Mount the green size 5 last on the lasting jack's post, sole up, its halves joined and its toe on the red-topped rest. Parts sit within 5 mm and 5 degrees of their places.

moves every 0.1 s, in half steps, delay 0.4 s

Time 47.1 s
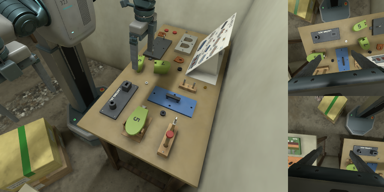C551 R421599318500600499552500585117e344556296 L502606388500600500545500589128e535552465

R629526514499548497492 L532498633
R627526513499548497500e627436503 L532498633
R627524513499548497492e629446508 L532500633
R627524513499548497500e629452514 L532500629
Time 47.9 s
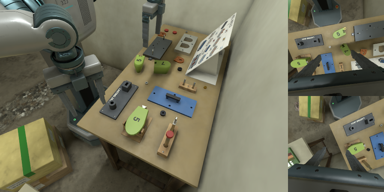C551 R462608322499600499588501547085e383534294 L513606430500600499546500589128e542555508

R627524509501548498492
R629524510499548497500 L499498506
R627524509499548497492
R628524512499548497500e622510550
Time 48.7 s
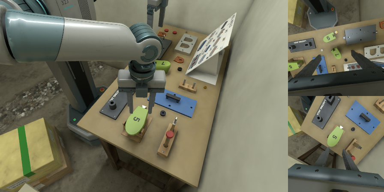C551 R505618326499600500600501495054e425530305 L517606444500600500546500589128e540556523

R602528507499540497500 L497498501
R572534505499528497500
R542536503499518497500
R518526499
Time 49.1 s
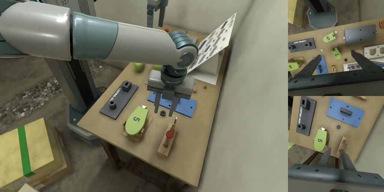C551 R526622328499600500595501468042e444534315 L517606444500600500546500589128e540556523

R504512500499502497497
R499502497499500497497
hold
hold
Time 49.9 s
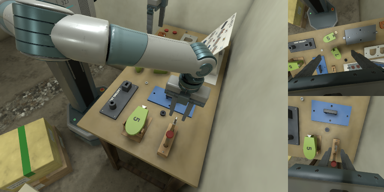C551 R536629328500600500590500456039e453540321 L516606444500600500546500589128e540556523

hold
R496494500 L497496501
R496494500 L496496500
hold
hold
L497498501
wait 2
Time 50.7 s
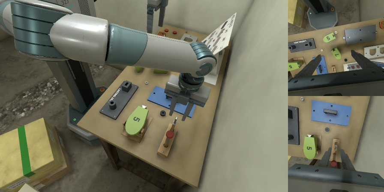C551 R535628328500600500590500456039e452539320 L516606444500600500546500589128e540556523

R497518501
R497540501
R497572501
R497592501
R497598501
R497590501e520556504
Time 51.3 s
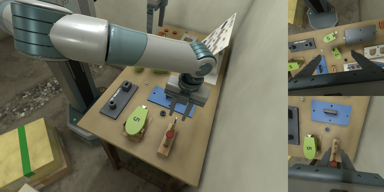C551 R535631328500600500590500456039e453541320 L516606444500600500546500589128e540556523

R497570501e517540507
R497552501
R497528501
hold
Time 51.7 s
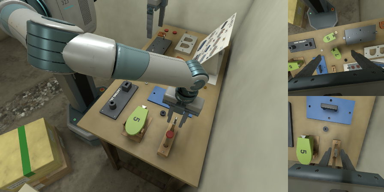C551 R536646328500600500590500456039e455549320 L516606444500600500546500589128e540556523

hold
R497500501500500500461
hold
hold
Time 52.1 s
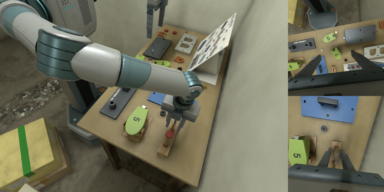C551 R535653328500600500590500456039e456552320 L516606444500600500546500589128e540556523

R497498501
hold
hold
hold
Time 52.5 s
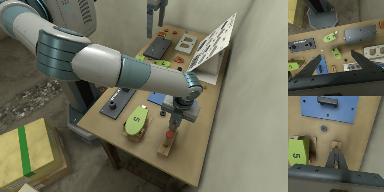C551 R535653328500600500590500456012e456553320 L516606444500600500546500589128e540556523

hold
hold
R497500501
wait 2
R499476502
R501450503
R500416504
R492394509
R473392528
R455404548
R433434574e465436491
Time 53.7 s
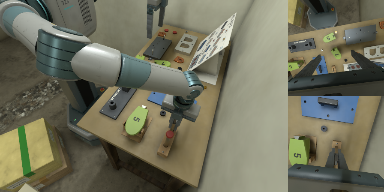C551 R536649328500600500590500456012e456549320 L516606444500600500546500589128e540556523

R419462591e466440494
R410484603e469450495
R406494607e475458498
R405498609e481462503
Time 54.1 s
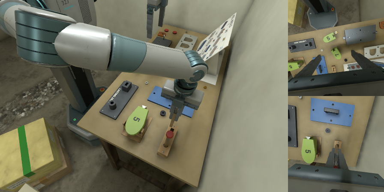C551 R532633333501600500590499456012e450538319 L516606444500600500546500589128e540556523

R403498609e486464507
R402498610e494464515
R404498611e500466520
R404498611e508466527
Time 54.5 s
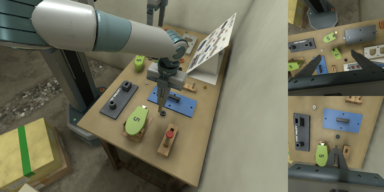C551 R518630350501600499590499456012e444529318 L516606444500600500546500589128e540556523

R404500611e514468532
R404500611e520466539
R406502607e526468546
R415510596e532478547
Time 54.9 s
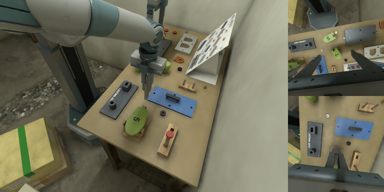C551 R502630368501600499590499456012e443522321 L516606444500600500546500589128e540556523

R430522581e537492544
R452536556e539510532
R471542533e535522520
R486534513e524522506
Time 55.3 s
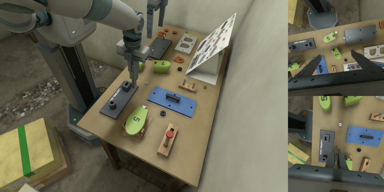C551 R487631386501600499590499456012e447516329 L516606444500600500546500589128e540556523

Re511514500
hold
hold
R497496501
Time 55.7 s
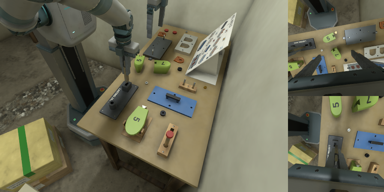C551 R479637395500600500590500456012e453518333 L516606444500600500546500589128e540556523

hold
R498498504
R498502506503498499500
R498506506
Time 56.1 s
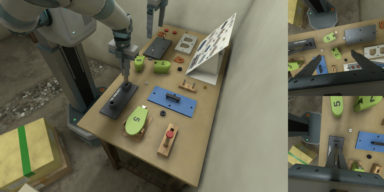C551 R479639395500600500590500456012e453518333 L516606444500600500546500589128e540556523

R498510504
R497512501
R497512501
R497516501
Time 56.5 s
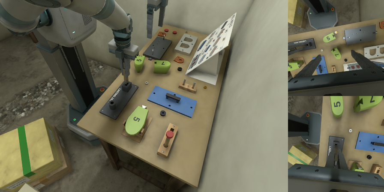C551 R479639395500600501590500457012e454519333 L516606444500600500546500589128e540556523

R497524501
R497532501
R497540501e519554486
R497538501e516560478
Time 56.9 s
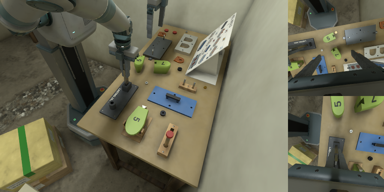C551 R479642396500600501590500457012e455521333 L516606444500600500546500589128e540556523

R497532501
R498524499
R497518501
R497512501
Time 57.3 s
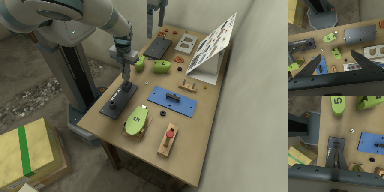C551 R479648396500600500590500457012e458528332 L516606444500600500546500589128e540556523

hold
hold
hold
R497506501502500501528
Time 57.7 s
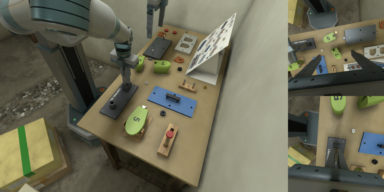C551 R479651396500600500590500457012e459532331 L516606444500600500546500589128e540556523

hold
hold
hold
hold
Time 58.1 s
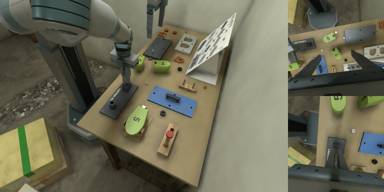C551 R479652396500600500590500457030e460532331 L516606444500600500546500589128e540556523

hold
hold
R498500499
hold
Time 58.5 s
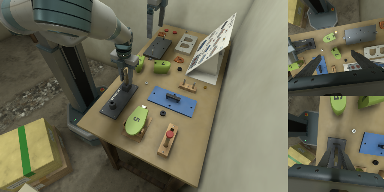C551 R479652396500600501590500457040e460533331 L516606444500600500546500589128e540556523

R498490499
R500464500499500497500
R501436503
R501416503e468438504
R499406502
R498400499
R501404492
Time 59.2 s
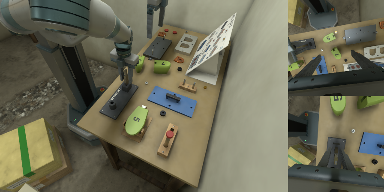C551 R479648396501600501590500457040e458529331 L516606444500600500546500589128e540556523

R511418474
R526440450499500502503
R543464421e453504453
R555482397e456520446
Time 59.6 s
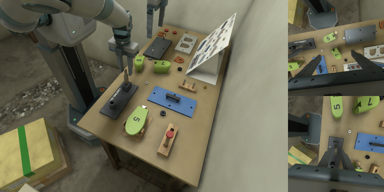C551 R480632396501600500590499457040e450518330 L516606444500600500546500589128e540556523

R563494384e458530445
R566498378e464536447
R566498376
R566498376498500499504
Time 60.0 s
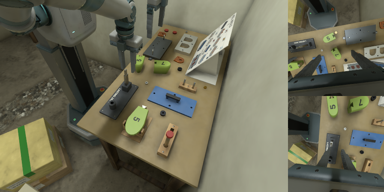C551 R486624385500600500590500457043e442517323 L516606444500600500546500589128e540556523

R566498376
R566498376
R568498377e499534482
R568498377499502497503e507532490
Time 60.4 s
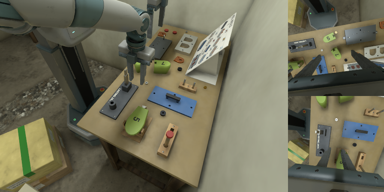C551 R497624365500600501590500457047e436523315 L516606444500600500546500589128e540556523

R568498377
R568496377
R568496377498500499500
R566498382
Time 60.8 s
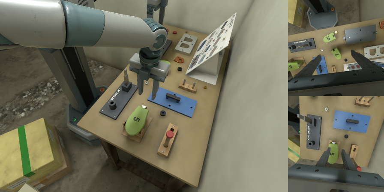C551 R509624344500600501590500457050e435529311 L516606444500600500546500589128e540556523

R561504393
R550512415498500499503
R533524443
R518530469
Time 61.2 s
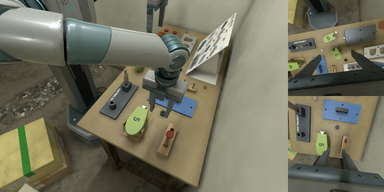C551 R520624324500600501590500457050e438536311 L516606444500600500546500589128e540556523

hold
R502510496
hold
R499500502498500499500
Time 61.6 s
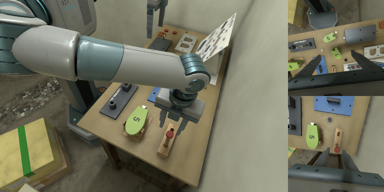C551 R527627312500600501590501457053e443542312 L516606444500600500546500589128e540556523

hold
hold
hold
R497514501e508504506
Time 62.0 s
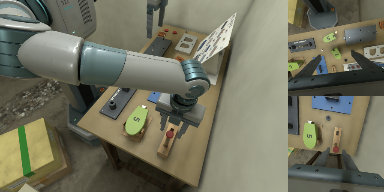C551 R528629311500600500590500457053e443543312 L516606444500600500546500589128e540556523

R496532500e512516503
R496550500
R496558500
R497552501
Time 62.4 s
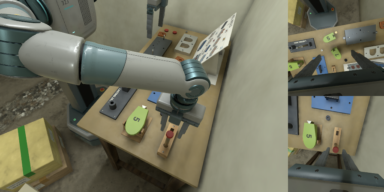C551 R528629311500600500590500457053e444543312 L516606444500600500546500589128e540556523

R497542501
R497524501
hold
hold
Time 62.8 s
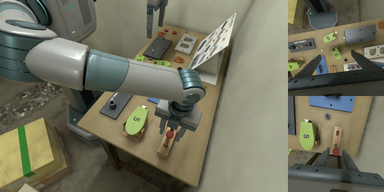C551 R527638311500600500590500457053e445547312 L516606444500600500546500589128e540556523

R497500501500500500460
R497500501500500500460
R497498501500500500462
hold
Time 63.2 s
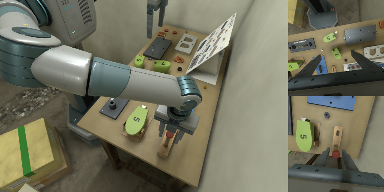C551 R527642311500600500590500457053e445549311 L516606444500600500546500589128e540556523

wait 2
R501476503
R502454505
R502422505
R492402508
R474396519e481440503
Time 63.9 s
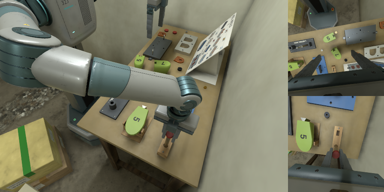C551 R527642311500600500590500457027e445548311 L516606444500600500546500589128e540556523

R453404534
R428430556
R408456572
R395478581
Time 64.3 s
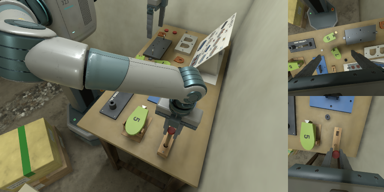C551 R527630312500600500590500457027e443541312 L516606444500600500546500589128e540556523

R392490584
R389496585e441472481
R388500587e445470487
R390500588501500503500
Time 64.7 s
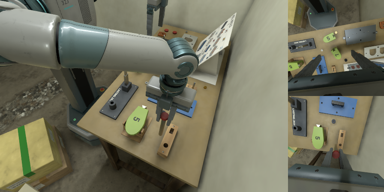C551 R516619321501600499590499457027e431531308 L516606444500600500546500589128e540556523

R388500587
R390498588
R390500588e463482495
R390500588e470480498
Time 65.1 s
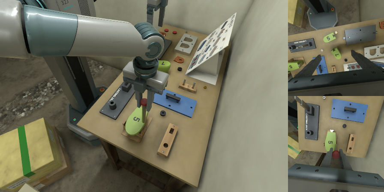C551 R499619335501600499590499457027e420526305 L516606444500600500546500589128e540556523

R393502587e478480501
R403512578e488498497
R420526564e501526487
R447540542
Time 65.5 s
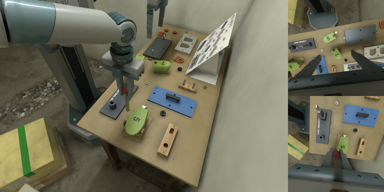C551 R481619349501600499590499457027e413523304 L516606444500600500546500589128e540556523

R470544524
R486534512
hold
hold
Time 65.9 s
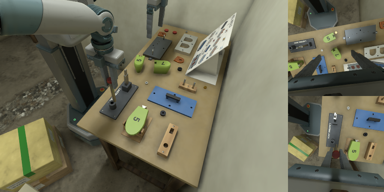C551 R466622361500600499590499457027e412524303 L516606444500600500546500589128e540556523

hold
hold
hold
R498500499498500499500
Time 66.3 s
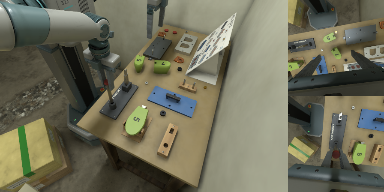C551 R463627363500600500590500457027e414527302 L516606444500600500546500589128e540556523

R498502499496500500500
R497506501
R497508501
R499512502
R497514501
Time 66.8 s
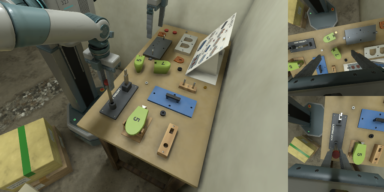C551 R463628362500600499590500457027e414527302 L516606444500600500546500589128e540556523

R497522501
R497528501
R497544501
R498558499499500502500e525548491
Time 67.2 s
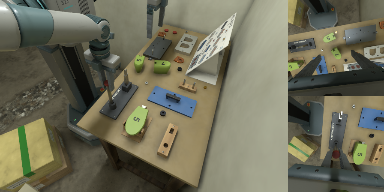C551 R463629362500600498590499457027e416528302 L516606444500600500546500589128e540556523

R498562495e524558489
R496556494e519558486
R493550495
R495540496
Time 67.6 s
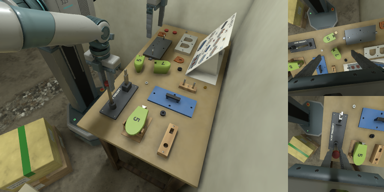C551 R463631363500600497590498457028e418530302 L516605445500600500546500589128e540556523

hold
hold
hold
hold
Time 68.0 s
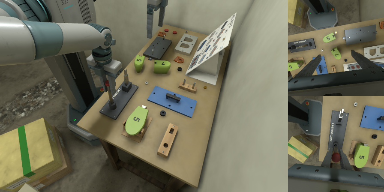C551 R464637363500600497590499457028e420536301 L516606444500600500546500589128e540556523

R496506498
R498492499500500500500
R497486501503500497500
R497480501506500496500
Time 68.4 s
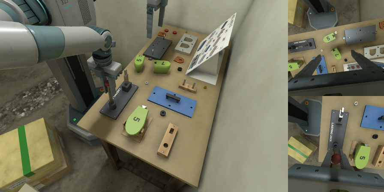C551 R464638363500600497590499457027e420537301 L516606444500600500546500589128e540556523

R496480505511500496500
R497484503511500496500
R497490501508500497500
hold
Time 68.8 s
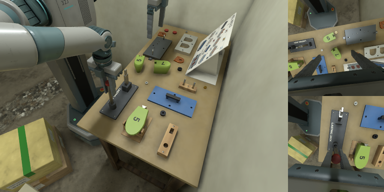C551 R464637363501600499590499457027e418536300 L517606444500600500546500589128e540556523

hold
hold
hold
R498502504
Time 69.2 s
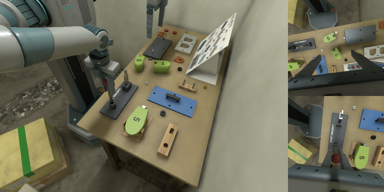C551 R464635363503600504590499457027e413537298 L516605444500600500546500589128e540556523

R498508504
R498516504
R497520503
R497526503
R497530501
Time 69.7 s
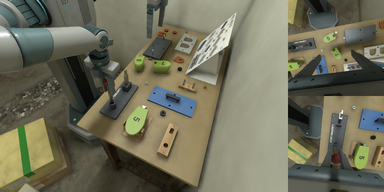C551 R464636363503600504590499457027e414538298 L516605444500600500546500589128e540556523

R499536502e515522500
R499540502e517522501
R497536501e513520499
R497528501e513518501
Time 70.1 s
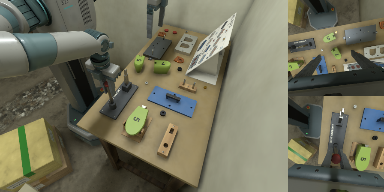C551 R464640363503600503590499457027e415541298 L516606444500600500546500589128e540556523

R497522501
R499516502
R499508502
hold
